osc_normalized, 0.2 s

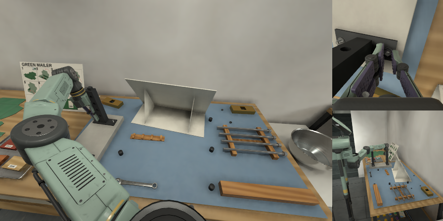R 736 414 69, -2 -18 -98, 0 98 -18, 13. Base. Camera 240 3 557, 75 3 -66, 3 -100 0

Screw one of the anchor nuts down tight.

[-0.005, -0.011, 0.002, -0.008, -0.112, -0.622, 0.80, 0.000, 0.000, 0.000]
